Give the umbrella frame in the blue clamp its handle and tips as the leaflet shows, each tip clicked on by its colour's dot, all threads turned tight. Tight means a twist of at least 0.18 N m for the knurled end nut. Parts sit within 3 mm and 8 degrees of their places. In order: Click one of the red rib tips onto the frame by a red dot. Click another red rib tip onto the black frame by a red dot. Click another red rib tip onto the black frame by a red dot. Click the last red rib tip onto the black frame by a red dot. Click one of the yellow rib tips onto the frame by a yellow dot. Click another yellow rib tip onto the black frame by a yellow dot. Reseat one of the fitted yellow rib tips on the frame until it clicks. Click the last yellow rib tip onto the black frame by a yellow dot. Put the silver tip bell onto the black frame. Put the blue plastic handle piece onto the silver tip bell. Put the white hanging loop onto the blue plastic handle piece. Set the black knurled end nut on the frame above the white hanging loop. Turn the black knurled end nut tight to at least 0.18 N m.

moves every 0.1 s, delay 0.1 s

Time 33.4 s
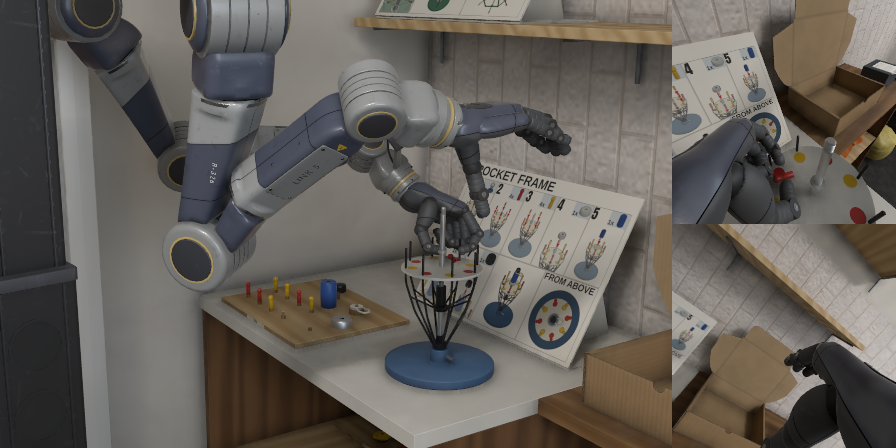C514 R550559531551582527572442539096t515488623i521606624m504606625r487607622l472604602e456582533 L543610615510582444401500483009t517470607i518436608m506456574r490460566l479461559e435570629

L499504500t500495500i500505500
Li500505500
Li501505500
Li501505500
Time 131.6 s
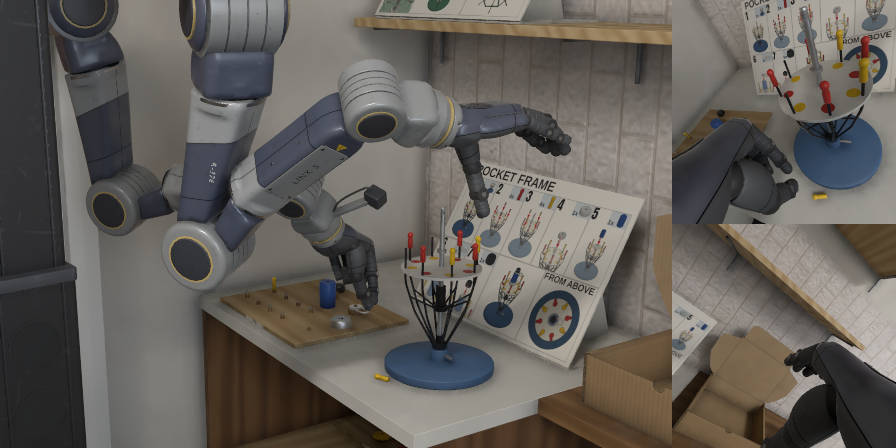C514 R550559530551582527572442539096t515488623i521606624m504606625r487607622l472604602e456581534 L509623597530595495471504405000t515464624i516442626m507457574r490460566l478461559e415583607

L498523498496485493500
L499520498497486494500
L499514498497490495500
L498508499498494497500
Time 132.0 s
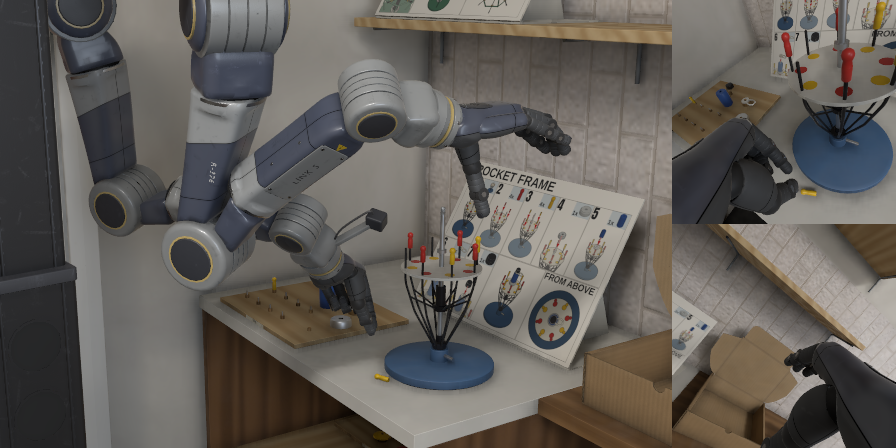C514 R550559530551582527572442539096t515488623i521606624m504606625r487607622l472604602e456581534 L510631597539592497490501401000t515464624i516442626m507457574r490460566l478461559e417583606

L498504500
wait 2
Li500499500
Lt500504501i499494501
Lt499518503i498479503
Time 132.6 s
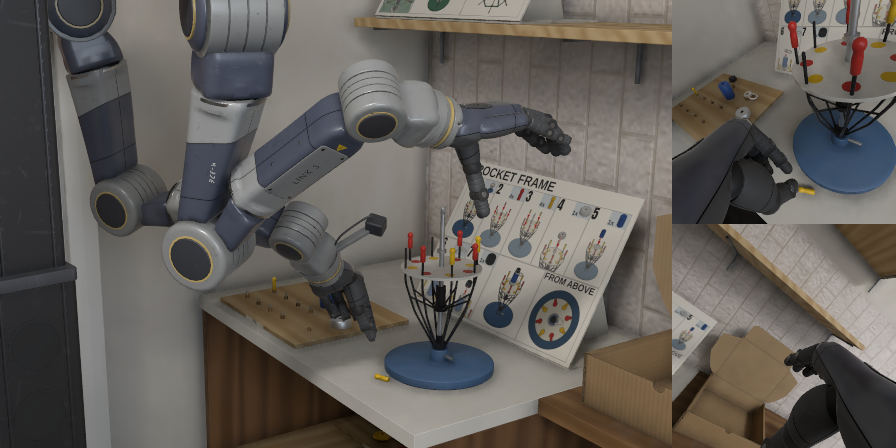C514 R550559530551582527572442539096t515488623i521606624m504606625r487607622l472604602e456581534 L509632597540592497492500400003t515466625i516439626m507457575r490460566l478461559e417583606

Lt500534502i499464501
Lt500540498i499461496
Lt501532496i501473495
hold
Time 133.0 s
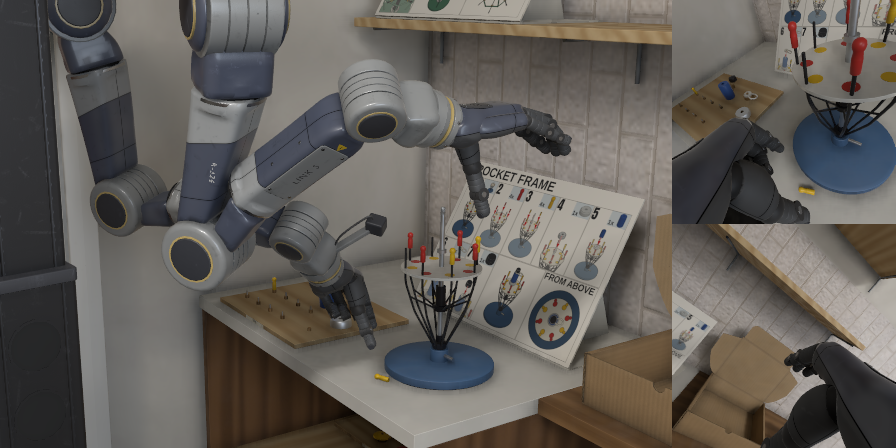C514 R550559530551582527572442539096t515488623i521606624m504606625r487607622l472604602e456581534 L509632597540592497492500400062t515505625i514399625m507457575r490460566l478461559e417583606

Lt500507498
hold
hold
hold
L499502499t500490502i500510502
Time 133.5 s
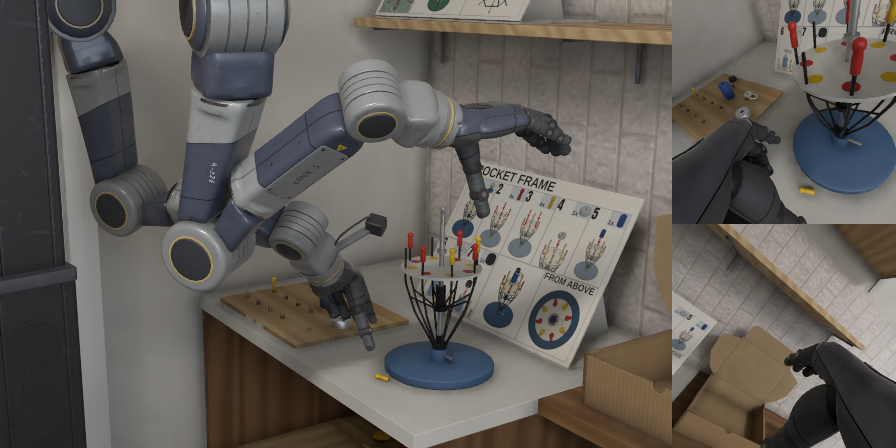C514 R550559530551582527572442539096t515488623i521606624m504606625r487607622l472604602e456581534 L509633597540592497492500400071t515512623i515395624m507457575r490460566l478461559e417583606

L500505499t500484501i500517499
L500506500t500484498i500515497
L500507500t500489494i500512490
L500507500t501490487i501512484
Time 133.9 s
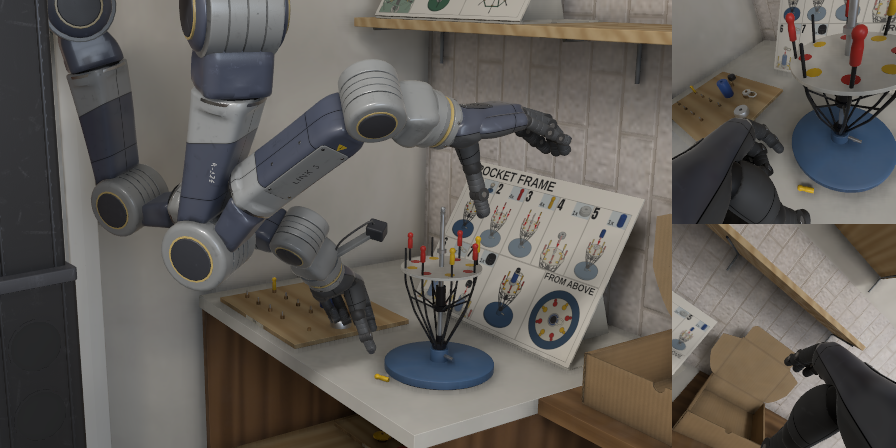C514 R550559530551582527572442539096t515488623i521606624m504606625r487607622l472604602e456581534 L510635596540592497492500400044t515494622i515414621m507457575r490460566l478461559e417583606

L500507500t501490485i501511487
L500506500t501488488i501510492
L499507500t501488494i501509498
L500507500t500490498i501512500e503499503
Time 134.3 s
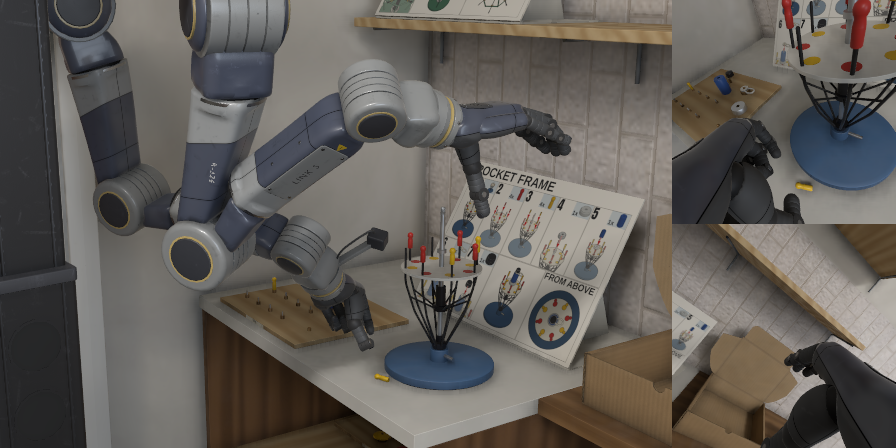C514 R550559530551582527572442539096t515488623i521606624m504606625r487607622l472604602e456581534 L510638596540592497492500400023t517480607i517428608m507457575r490460566l478461559e418583606

L500507499t501490499i501505500e504499503
L500506500i501505500e503499502
L499507500t501495500
L499507500t499506500
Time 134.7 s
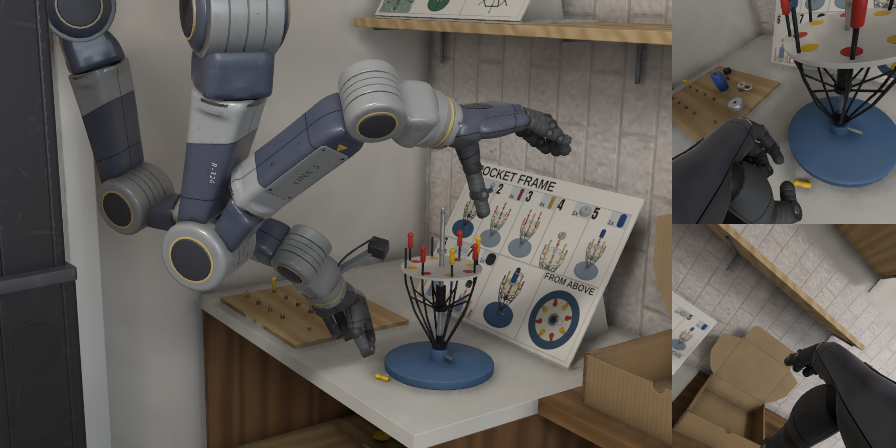C514 R550559530551582527572442539096t515488623i521606624m504606625r487607622l472604602e456581534 L510642597540592497492500400008t518470607i518436608m507457574r490460566l478461559e419582607

L500507499t499502499i500505498m500500498r500500498l500500499
L500507500t500499500i499500500m499500500r499500500l501500500
L500507500t500497499i500502499m500500499r500500499
L500506500t501498500i500498501m500500501r500500501l500500501
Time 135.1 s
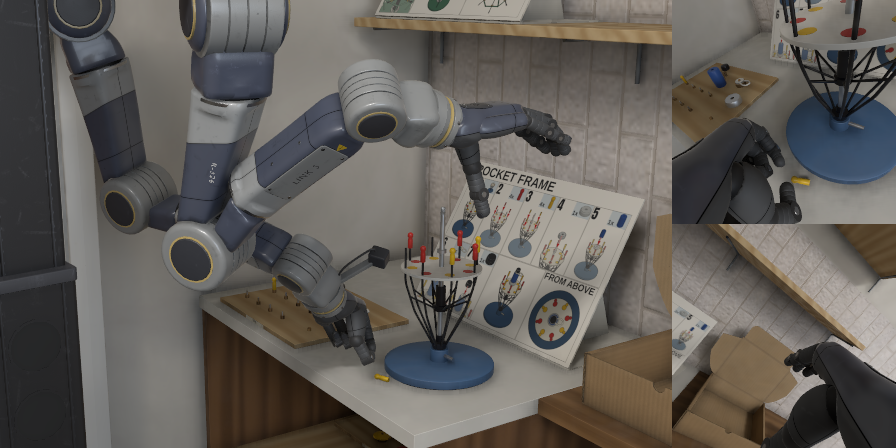C514 R550559530551582527572442539096t515488623i521606624m504606625r487607622l472604602e456581534 L511645596540592497492500400008t517471606i518438607m506457574r490460565l479461559e421582607

L500506500i500501500
L499507500t501499501i500499501
L499507499t500499500
L500506499t500499500
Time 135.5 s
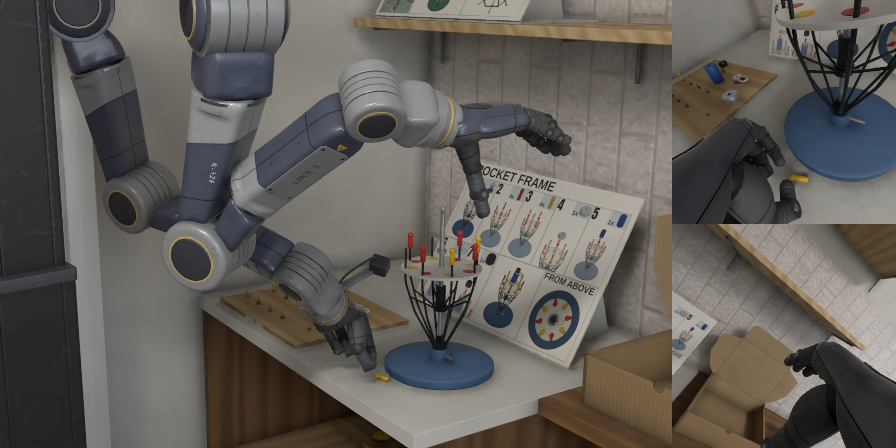C514 R550559530551582527572442539096t515488623i521606624m504606625r487607622l472604602e456581534 L511648596540592497492500400008t518470606i518437608m506457574r490460566l478461560e422582607

L500506500
hold
hold
hold
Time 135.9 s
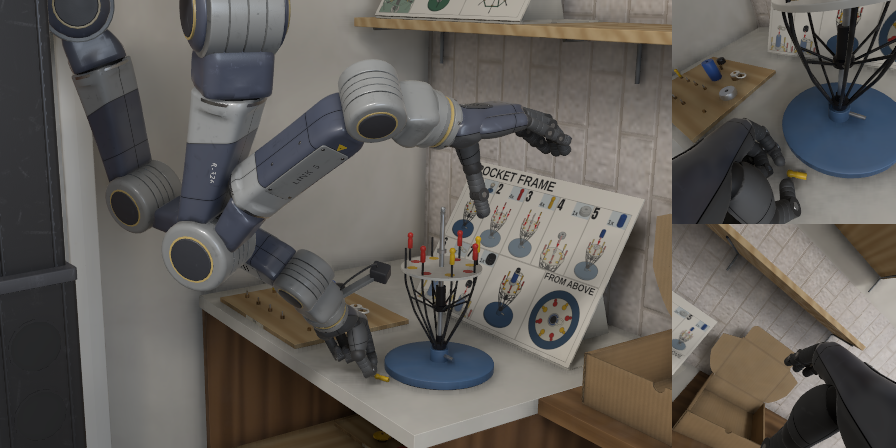C514 R550559530551582527572442539096t515488623i521606624m504606625r487607622l472604602e456581534 L511650596540592497492500400007t518469606i518437608m506457574r490460566l478461560e423582607

hold
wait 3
L502503499
L505507499
L506508499
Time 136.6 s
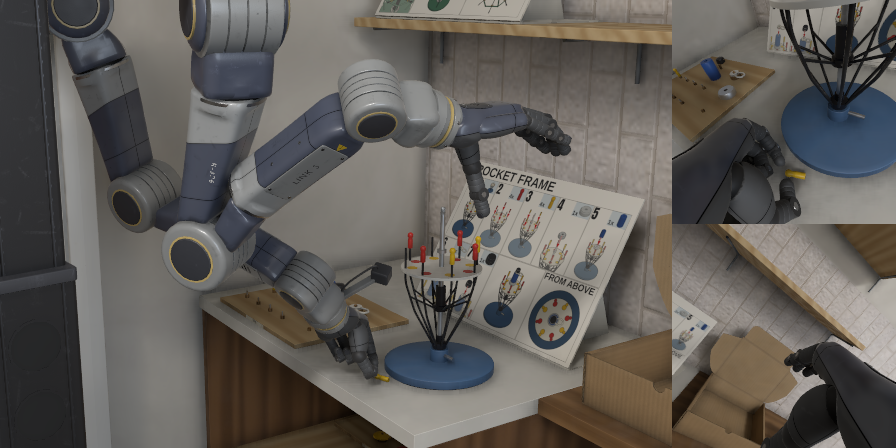C514 R550559530551582527572442539096t515488623i521606624m504606625r487607622l472604602e456581534 L512651596540592497492500400007t518469606i518437608m506457574r490460566l478461560e425581606

L504508499
L502507499
L501506500
hold
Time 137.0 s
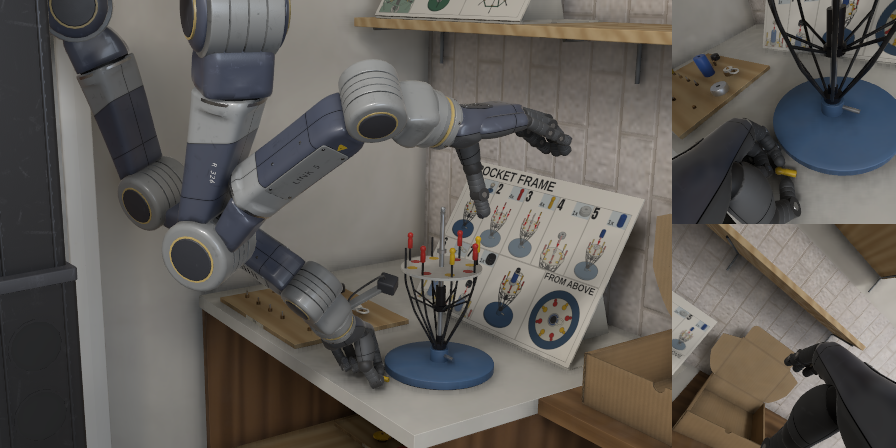C514 R550559530551582527572442539096t515488623i521606624m504606625r487607622l472604602e456581534 L514655596540591497492500400007t518469606i518437608m506457574r490460566l478461560e428580606

hold
hold
Lt500496500i500504500
hold
Li500505500
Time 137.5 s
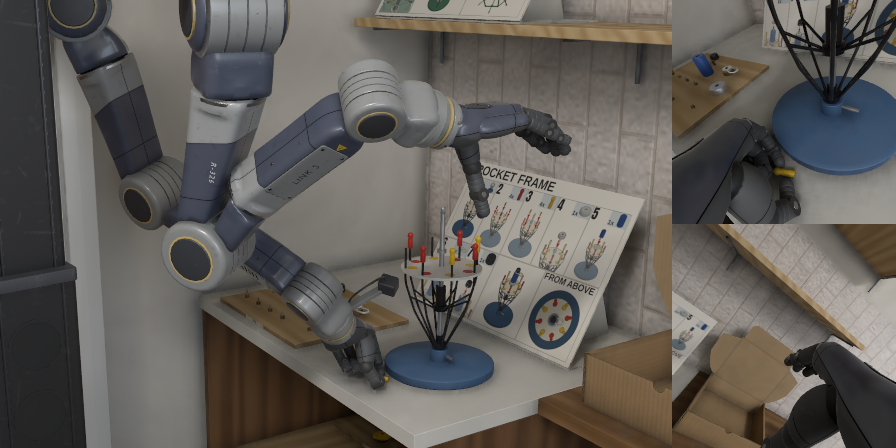C514 R550559530551582527572442539096t515488623i521606624m504606625r487607622l472604602e456581534 L514655596540591497492500400002t518466606i518441607m506457574r490460566l478461560e428580606

Lt499497500i500504500
L498501500i500504501
Li500504501
Lt500498500i501504500
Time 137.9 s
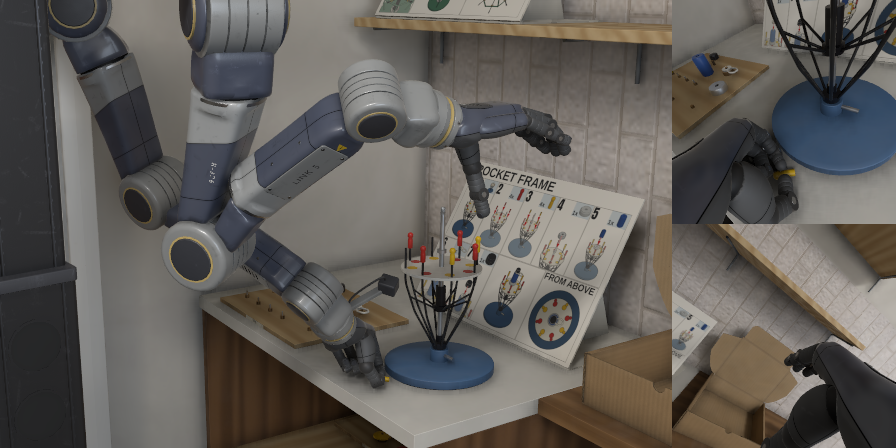C514 R550559530551582527572442539096t515488623i521606624m504606625r487607622l472604602e456581534 L514654596540591497492500400000t518464606i519444608m506457574r490460566l478461560e428580606

Lt500501499i500501499
Lt500498498i500502498m500500497r500500497l501499498
Li500502498
Lt500497499i500503499m500500497r500500497l501500497
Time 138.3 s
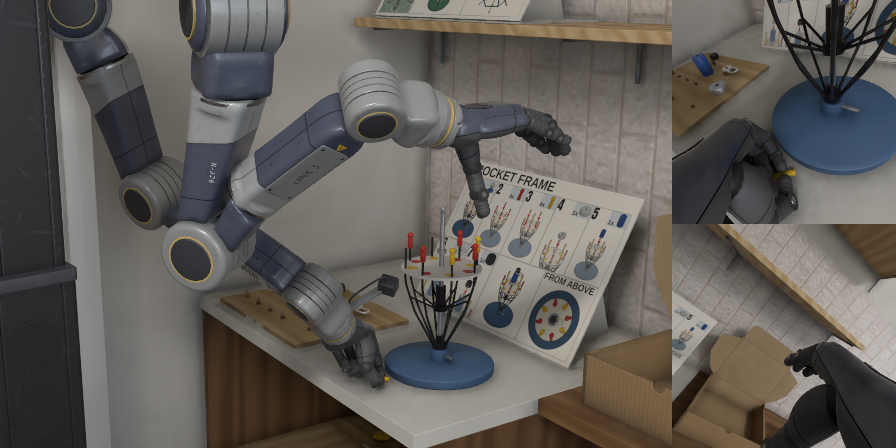C514 R550559530551582527572442539096t515488623i521606624m504606625r487607622l472604602e456581534 L514655596540591497492500400000t518464605i519445607m507457572r490460564l479460558e428580606

Lm500500497r500500497l500500498
Lm500500497r500500497l500500498
Lt500497499m500500497r500500497l500500498
hold
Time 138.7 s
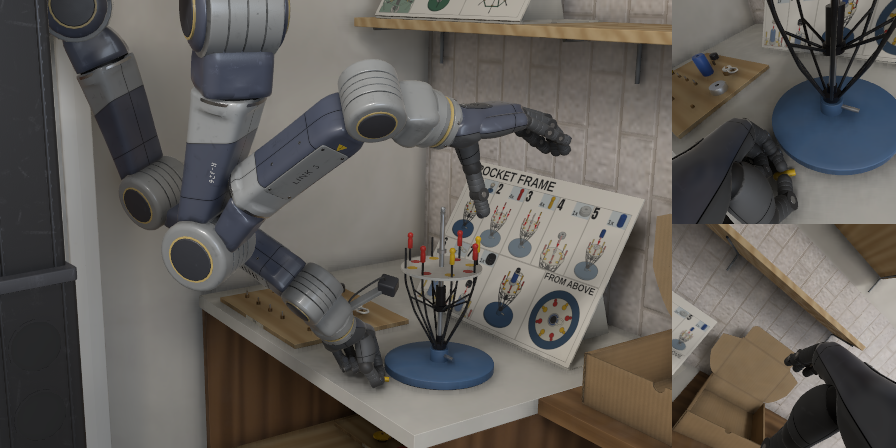C514 R550559530551582527572442539096t515488623i521606624m504606625r487607622l472604602e456581534 L514655596540591497492500400000t518464605i519446607m507456568r490460560l479461555e428580606

Lm500500497r500499498l500499498
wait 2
L499498500m500499498r499499498l500499498
L498495500
L498491500
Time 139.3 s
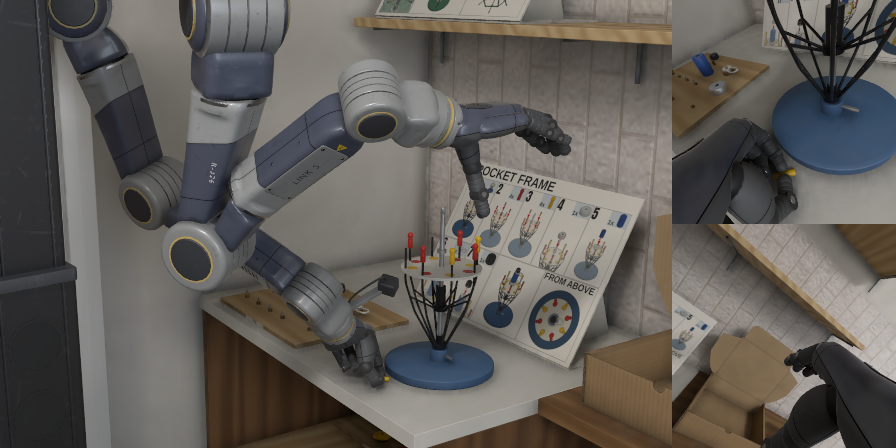C514 R550559530551582527572442539096t515488623i521606624m504606625r487607622l472604602e456581534 L514654596540592497492500400000t518464605i519446607m507456565r490459558l478459553e427580606

L497488499t500498500i500502500m500500501r500500501l501500501
L495485499m500500502r500500502l501501502
L494482499i500502499m500501503
L494481498r500500502
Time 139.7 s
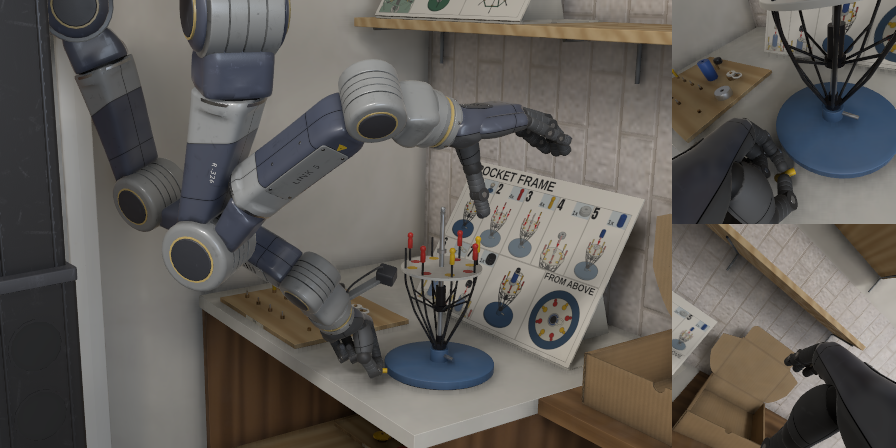C514 R550559530551582527572442539096t515488623i521606624m504606625r487607622l472604602e456581534 L513649596540592497492500400000t517464606i519446608m507456566r490459559l479459554e424581606

L494482499
L495483499
L495486499
L497492499
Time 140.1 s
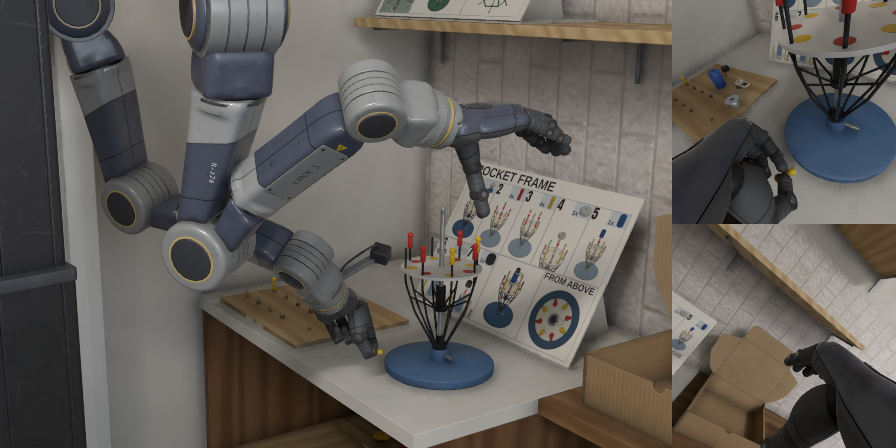C514 R550559530551582527572442539096t515488623i521606624m504606625r487607622l472604602e456581534 L511641595540592497492500400000t517464606i519446608m507457567r490459560l479460554e420582606

hold
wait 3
L499500499
hold
hold
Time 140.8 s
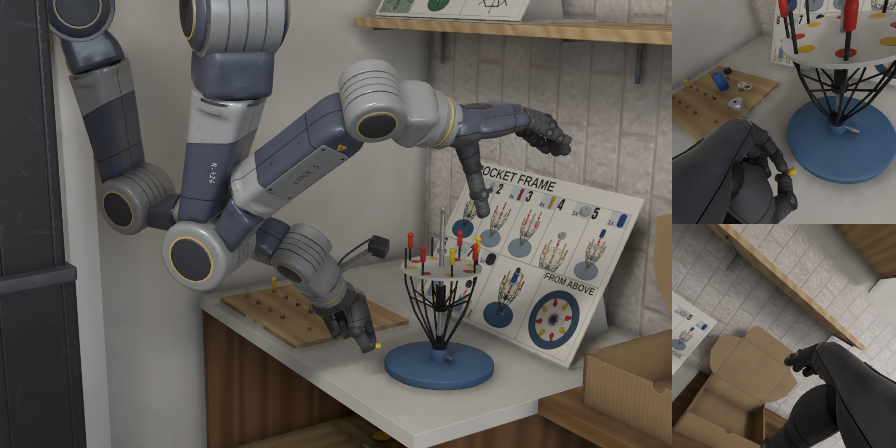C514 R550559530551582527572442539096t515488623i521606624m504606625r487607622l472604602e456581534 L510640595540592497492500400000t517464606i519446608m507457567r490459560l479460554e420583606

hold
L499496500502502500500
L498492501505505500500
L497487503508509501500
L496483503510511502500
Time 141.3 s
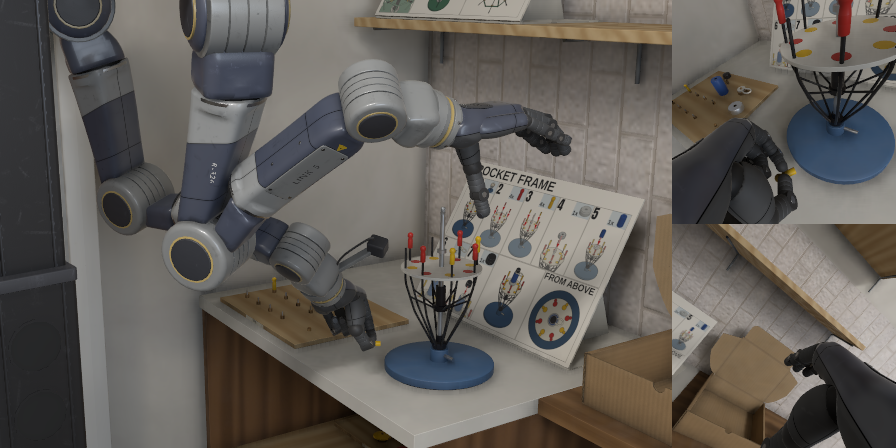C514 R550560530551582527572442539096t515488623i521606624m504606625r487607622l472604602e456581534 L510638595540592499487505401000t517464606i519446608m507457567r490459560l479460554e417583606

L495481503512513502500
L495481504513514502500
L495480504513513502500
L495480504513513502500
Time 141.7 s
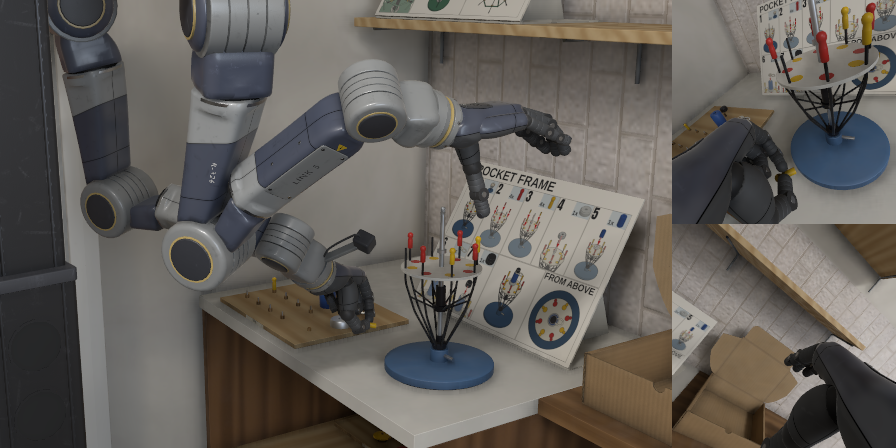C514 R550559530551582527572442539096t515488623i521606624m504606625r487607622l472604602e456581534 L508630597537592508467521408000t517464606i519446608m507457567r490459560l479460554e410584605

L496481503513513502500t501497499i500503499l500500501
L495481503512513502500
L495481504512514502500
L496482504513514502500
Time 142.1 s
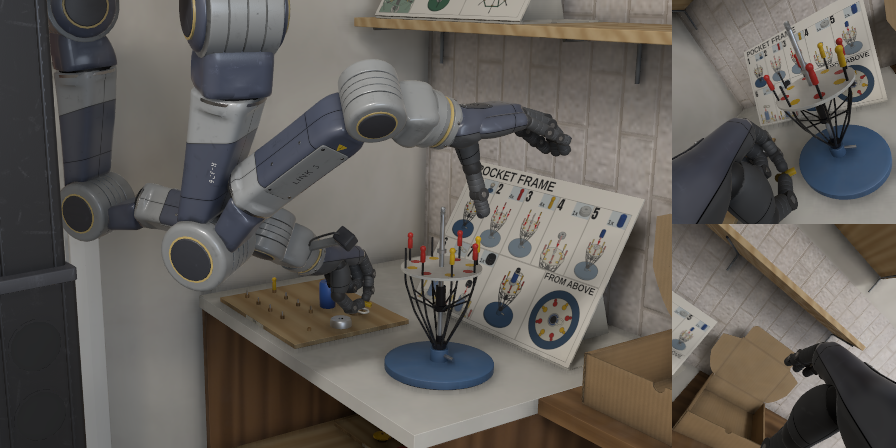C514 R550559530551582527572442539096t515488623i521606624m504606625r487607622l472604602e456581534 L507621599536591518449536422000t518464606i519446608m507457567r490459560l478460555e400585600

L497483503513513502500
L498484503513513502500i501503498l501500499
L499486503512513502500r500500499
L500487502512513502500
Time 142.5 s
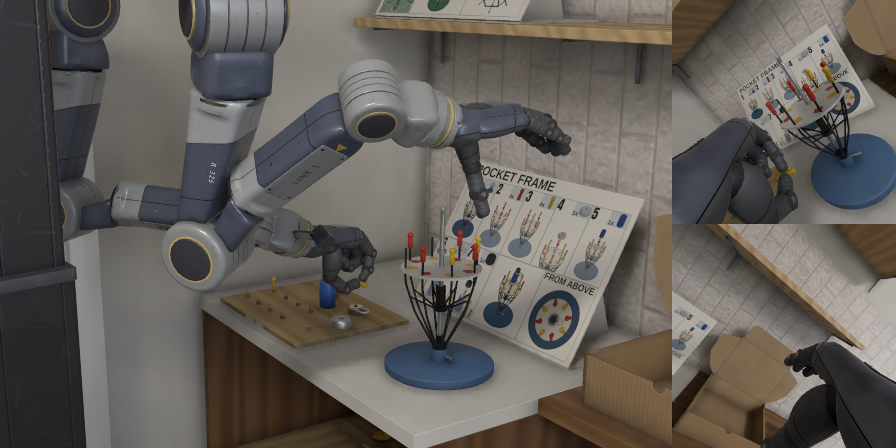C514 R550559530551582527572442539096t515488623i521606624m504606625r487607622l472604602e456581534 L506614601538588528434547442000t518464606i519446608m507457567r490459560l479460555e392584594

L501488501513514502500i500504498m500499499e487497486
L503489501513514502500i500503498
L503490502512513502500t501496498l500500499
L503490502512513502500t501497498r500499499
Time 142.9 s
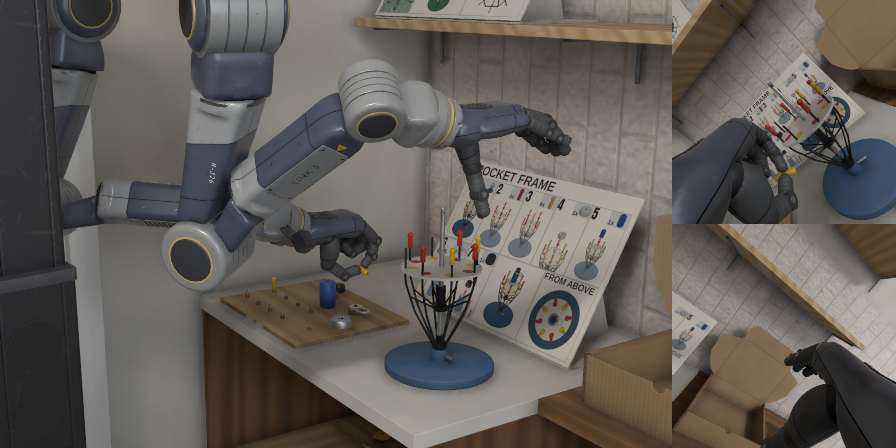C514 R550559530551582527572442539096t515488623i521606624m504606625r487607622l472604602e456582533 L507609602541584536422553466000t518464606i519446608m507456566r490459560l479460554e387583590

L503490502512513502500
L503489501512514502500
L502489501513514502500t500497499l500500501
L502489502513513501500i500502499m500500501r500501501
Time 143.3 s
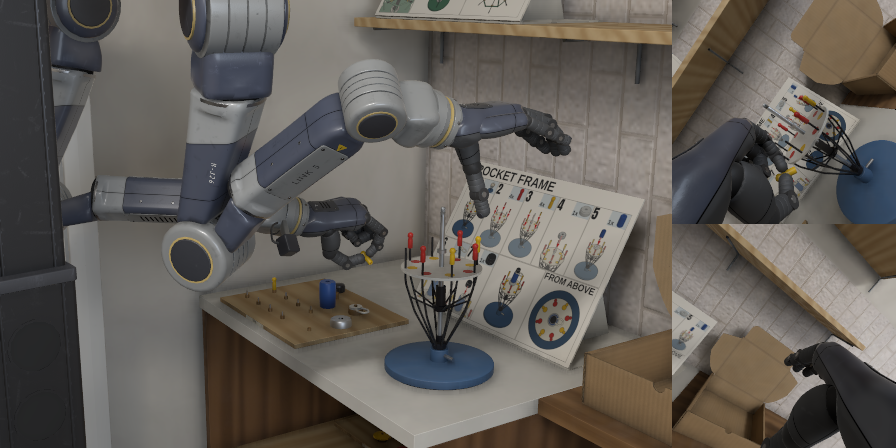C514 R550559531551582527572442539096t515488623i521606624m504606625r487607622l472604602e456582533 L509604603546578542416554493000t519464606i519446608m507456566r490458559l479460553e385582588

L503490502512513502500
L503490502512514502500
L503490502513514502500
L502490502513513502500
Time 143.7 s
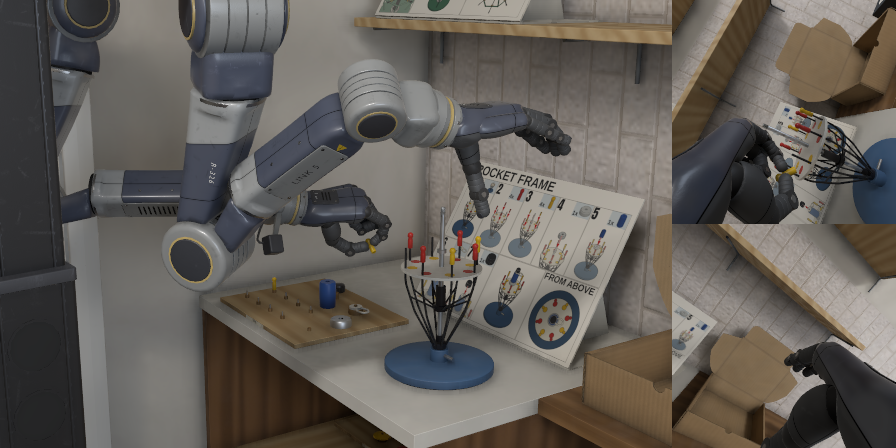C514 R550559530551582527572442539096t515488623i521606624m504606625r487607622l472604602e456582533 L511600604553571546416550520000t519464606i519446608m507456567r490459560l478460554e384582590

L503491502513513503500
L503492502513514503500
L505494501513514502500
L506496501513513502500
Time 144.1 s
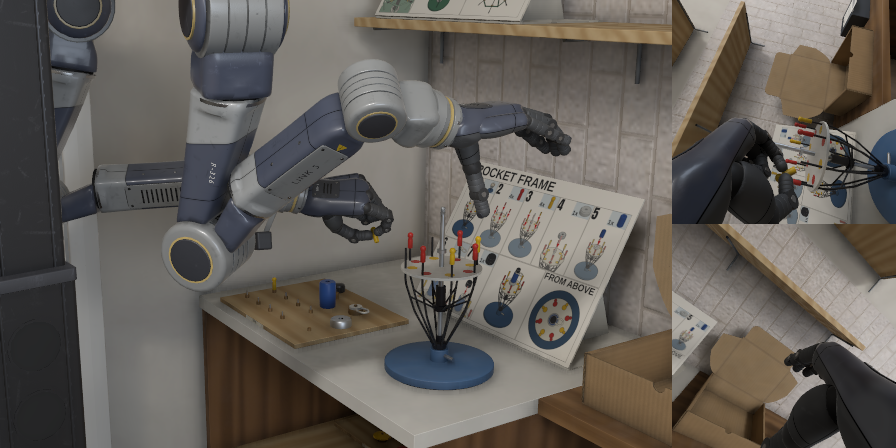C514 R550559531551582527572442539096t515488623i521606624m504606625r487607622l472604602e456582533 L513596605560564548421541545000t519464606i519446608m507456567r490459560l478460554e385583594

L507498501513513502500
L507499500513514503500
L507500499513514503500
L507499499513514502500
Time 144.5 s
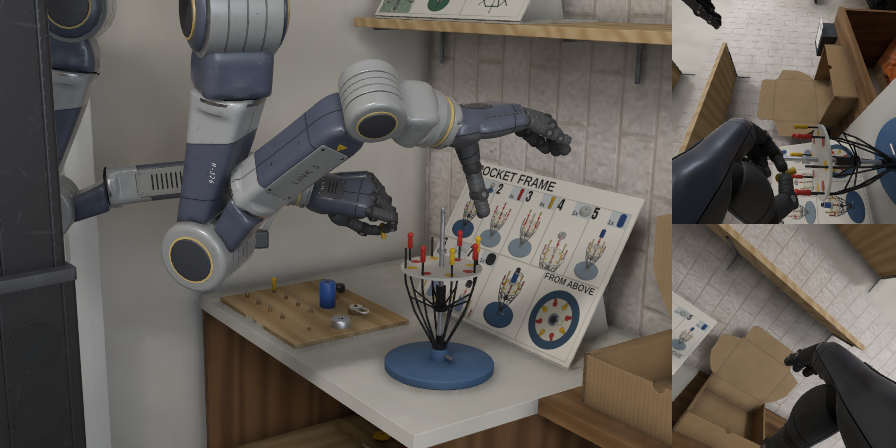C514 R550559531551582527572442539096t515488623i521606624m504606625r487607622l472604602e456582533 L517595606568557546431527567000t519464606i519446608m507456567r490459560l478460554e390584597

L507499500512514502500
L508499500512514502500
L508499500513514502500
L507499501513513502500
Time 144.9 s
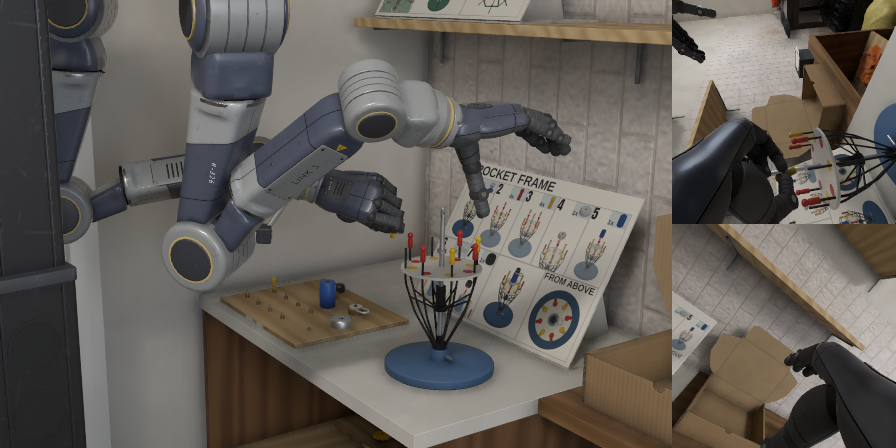C514 R550559531551582527572442539096t515488623i521606624m504606625r487607622l472604602e456582533 L521595606575551541446512583000t519464606i519446608m507456567r490459560l478460554e396585596

L507499501513513503500
L507500500512512502500
L505506501508509502500
L502511501504505501500
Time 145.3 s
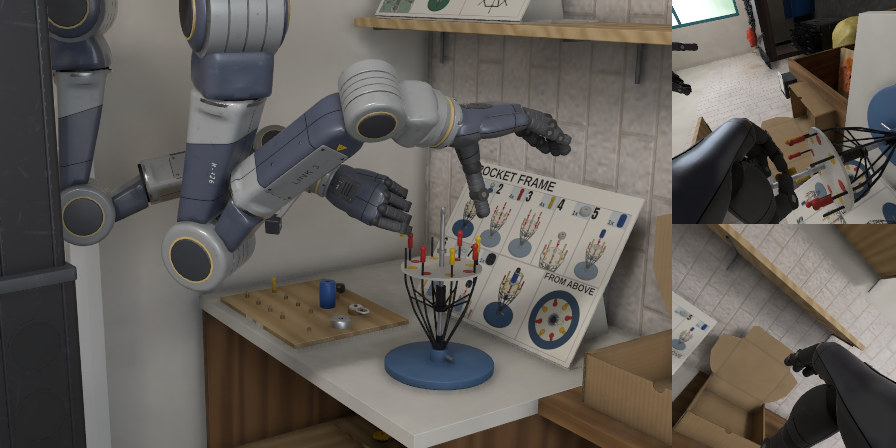C514 R550559531551582527572442539096t515488623i521606624m504606625r487607622l472604602e456582534 L525595606581547536462494592000t519464606i519446608m507456567r490459560l478460554e403585596

L499509500
hold
hold
hold
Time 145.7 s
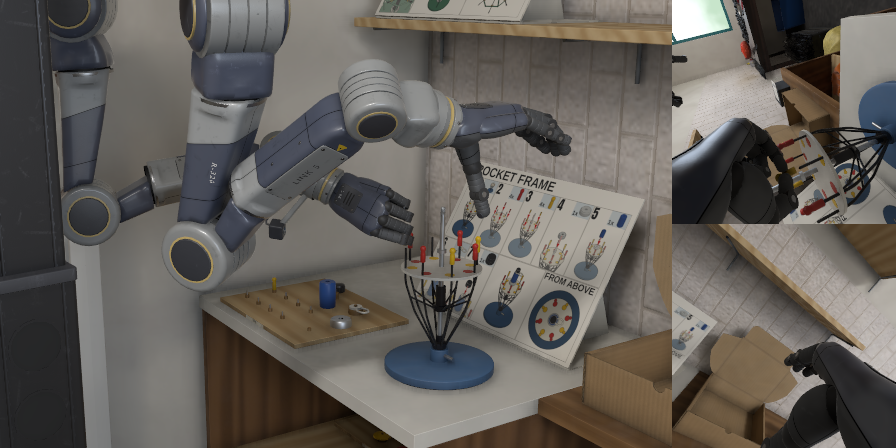C514 R550559531551582527572442539096t515488623i521606624m504606625r487607622l472604602e456582534 L525598606582546535465492593000t519464606i519446608m507456567r490459560l478460554e403585596

L500500500502500497500
L500501500504500494500t499497498i500504498
L499502499503500495500i501504498
L499501499
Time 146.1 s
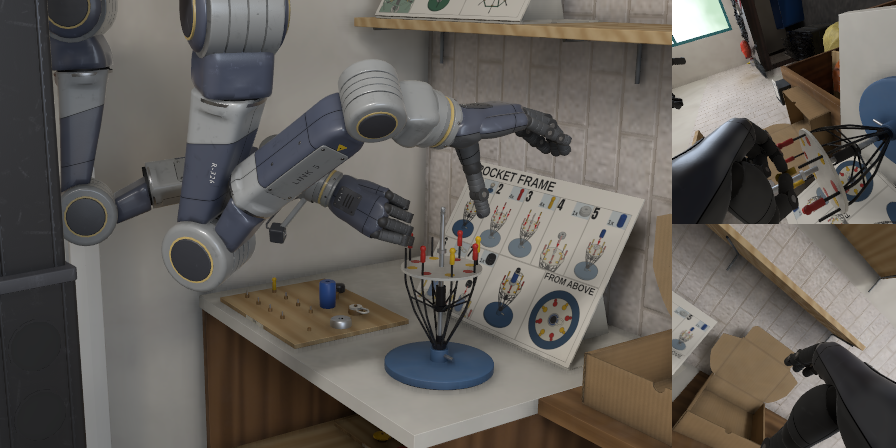C514 R550559531551582527572442539096t515488623i521606624m504606625r487607622l472604602e456582533 L525599606584541536465490593000t518464606i519446608m507456567r490459560l478460554e401585596

Lm500500499r500499499l501500499
hold
hold
hold
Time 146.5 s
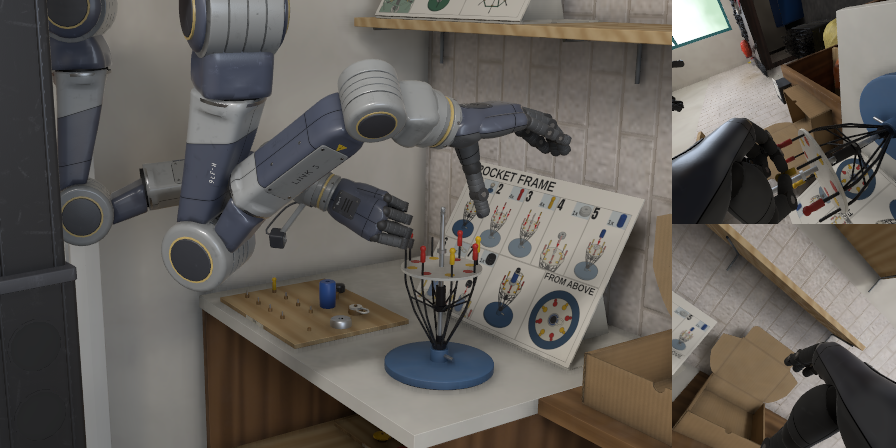C514 R550559531551582527572442539096t515488623i521606624m504606625r487607622l472604602e456582533 L525599606584540536465491593000t517464606i519446608m507456566r490458559l479460553e401585596

L499500500
L499501499
L499502500
L499503499
L499503500
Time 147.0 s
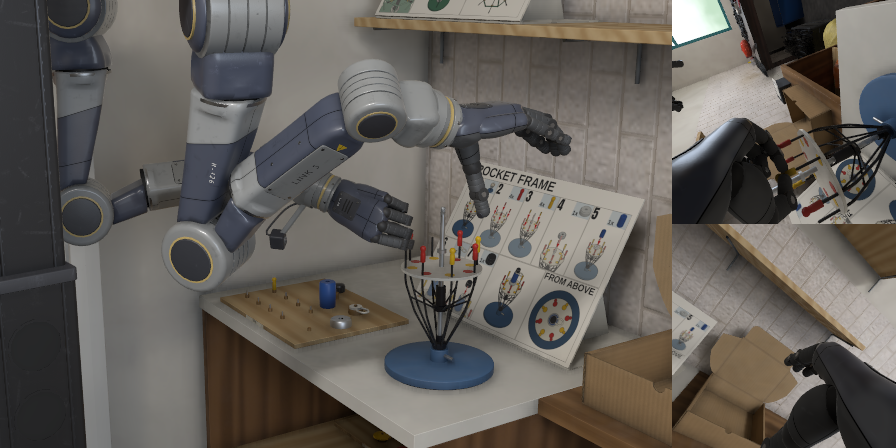C514 R550559531551582527572442539096t515488623i521606624m504606625r487607622l472604602e456582533 L525600606584540536465491593000t517464606i519446608m507456566r490458559l479460553e401585596

L498502500
L498502500
hold
hold
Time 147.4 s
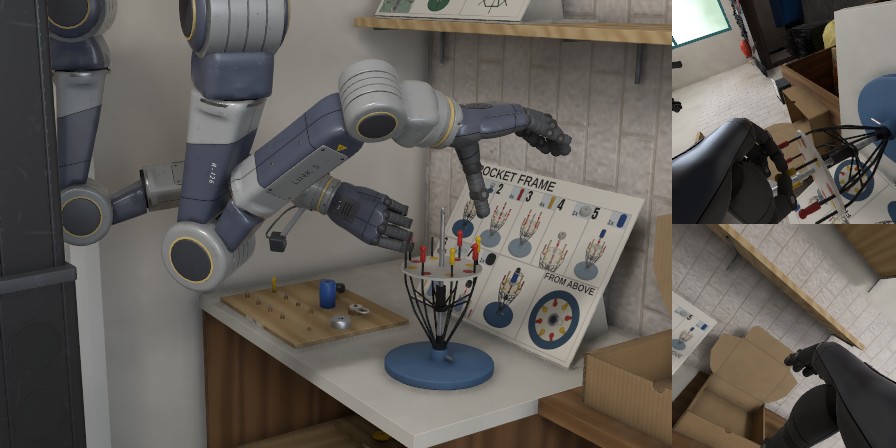C514 R550559530551582527572442539096t515488623i521606624m504606625r487607622l472604602e456582533 L525600606584540536465491593000t517464606i519446608m507456566r490458559l479460553e401585596

Lt501496498
Lt502495498m500500499r500500499
Lt502494497i501506497m500500498r499500498l500499499
L499501500t502493497i501507496r499499498
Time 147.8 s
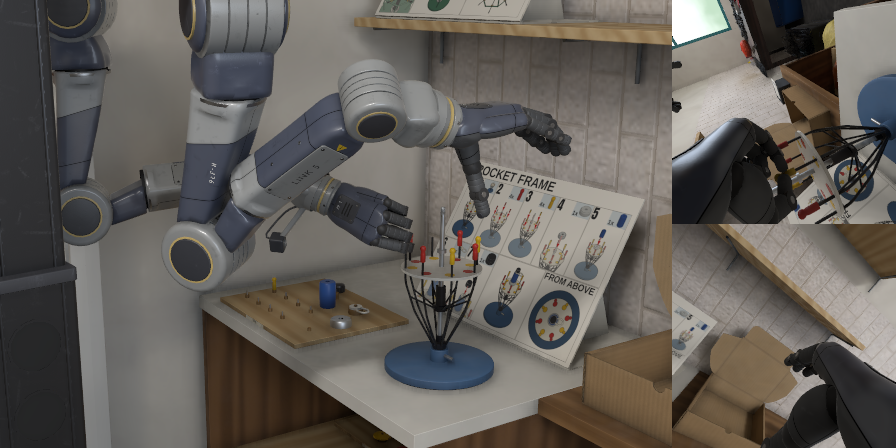C514 R550559530551582527572442539096t515488623i521606624m504606625r487607622l472604602e456582534 L525600606584540536465491593000t518464606i519446608m507456565r490458558l479459553e401585596

L499502500t501492496m500499498l500499498
L499502500t502492496r500499498
L499502500
Li502508495m500500499
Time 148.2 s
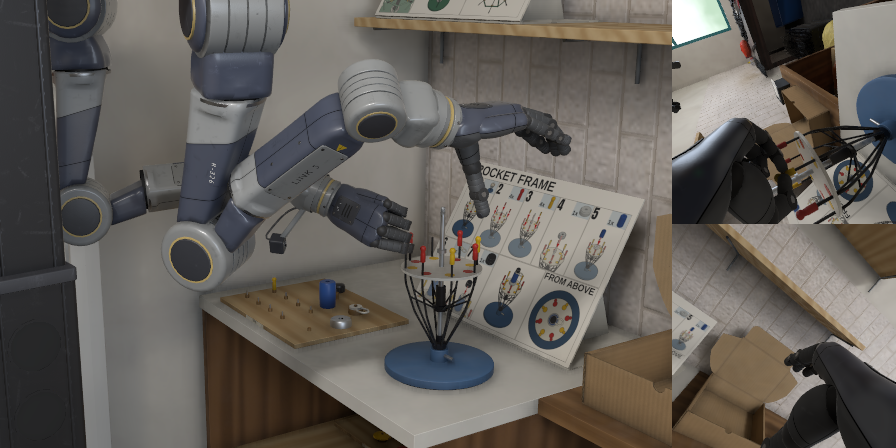C514 R549559530551582527572442539096t515488623i521606624m504606625r487607622l472604602e456582533 L525601606584540536465491593000t517463606i519446608m507455563r490457556l478458551e401585596

hold
hold
Lt501496498i500504497
L498500500t499500500i499500500
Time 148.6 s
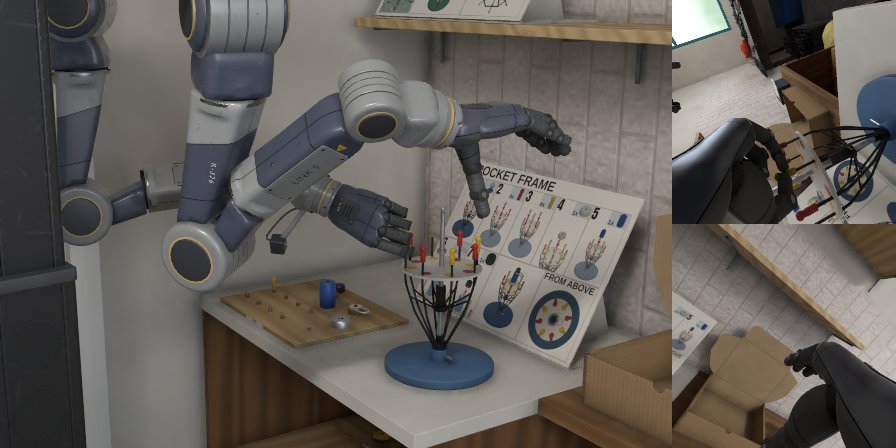C514 R550559530551582527572442539096t515488623i521606624m504606625r487607622l472604602e456582533 L525601606584540536465491593000t518463606i520446608m507455563r490457556l478458551e401585596

Lt500502500i499498500m500500501
L499499500t500503500i499497500
L500497500t500505501i499496500
L500495500t500506501i499492500m500501503r500502502l500501501
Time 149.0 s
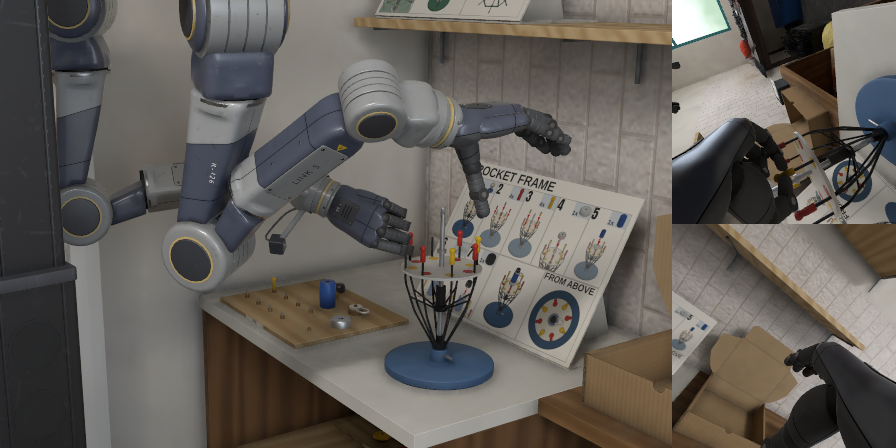C514 R550559531551582527572442539096t515488623i521606624m504606625r487607622l472604602e456582533 L525601606584540536465491593002t517466606i519443608m507455564r490457556l478458551e401585596

L499489499t500503500m500501506r500501504l500501503
L499483499499499500500m500502507r500503505l501503504
L499482499496495501500m499500506r500501506l501501505
L499484499493491503500m499500505r500500504
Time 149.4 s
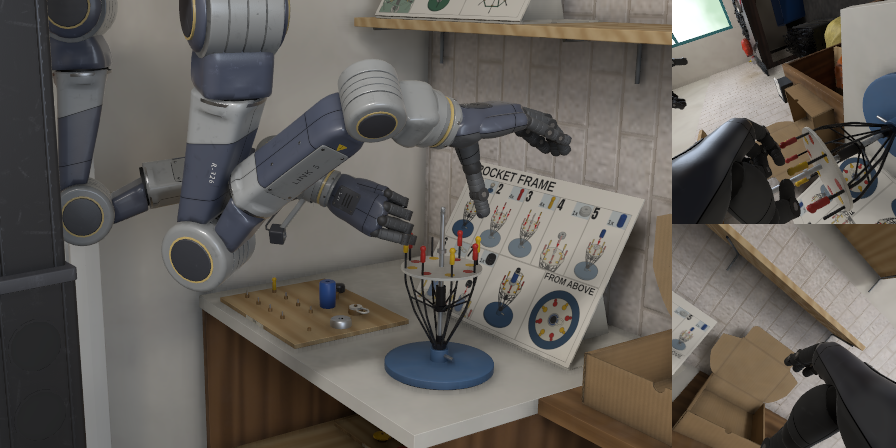C514 R550559531551582527572442539096t515488623i521606624m504606625r487607622l472604602e456582533 L525595606583542538462493592007t517469606i518436608m507457571r490460561l479461555e401585596

L499488498490488503500r500500504l500500503
L500492498489487503500m500500502
L500494499488486503500r500500502l500500502
L500494499488486504500
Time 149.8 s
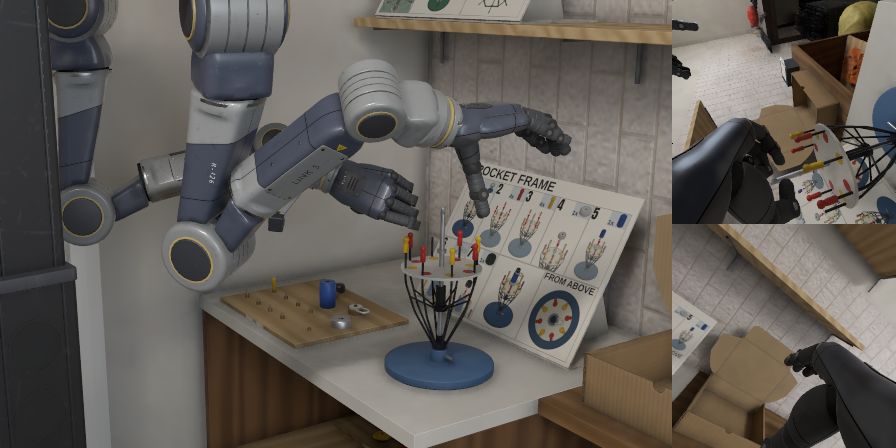C514 R550559530551582527572442539096t515488623i521606624m504606625r487607622l472604602e456582533 L525592606572552545445504583008t517469606i518436608m506456574r490460565l478461558e402585596

L500494499488486504500r500500501
L499494499489486504500
L499494499489486503500
L500494499488486503500
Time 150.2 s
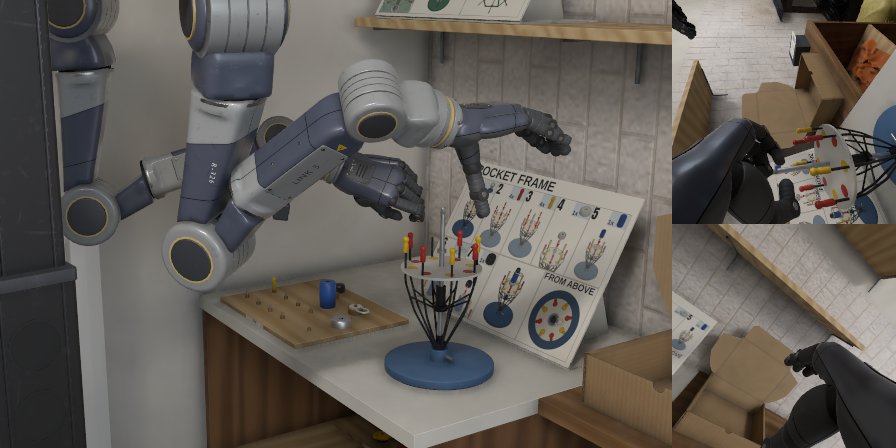C514 R550559531551582527572442539096t515488623i521606624m504606625r487607622l472604602e456582533 L525590606559564549428513569008t517469606i518436608m506456574r490460566l478461559e405585596

L500495500488487504500
L499495500488487504500
L499495500488486504500
L500495500489486504500
